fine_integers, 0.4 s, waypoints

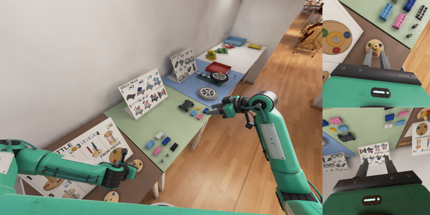R 569 -220 1167, 45 57 -69, -78 63 1, 50. L 373 181 881, 50 -14 -86, -27 -96 0, 24. Base. Camera 136 5 1603, 70 4 -71, 6 -100 0
56867,-21977,116667,-10254,21467,4474,4997,37252,18122,88054,29302,-4036,8143,2375,0,0,0

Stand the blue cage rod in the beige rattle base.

56828,-21971,116702,-10253,21476,4470,4997,37407,18409,91178,29375,-3790,8156,2375,-1,-1,1
